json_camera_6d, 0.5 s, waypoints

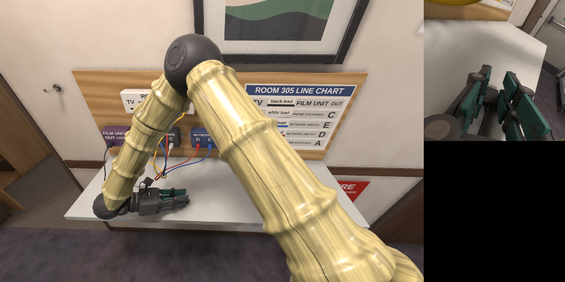R -114 215 623, 88 8 46, 39 44 -81, 21. Head -7 36. Camera 573, 0 -81 -59
{"arm": {"position": [-0.114, 0.215, 0.623], "rotation": [0.269, -0.894, -0.358, 0.386, 0.440, -0.811], "gripper": 0.021}, "head": [-0.129, 0.631]}

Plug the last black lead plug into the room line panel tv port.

{"arm": {"position": [-0.126, 0.178, 0.564], "rotation": [0.349, -0.912, -0.217, 0.510, 0.379, -0.772], "gripper": 0.000}, "head": [-0.129, 0.631]}
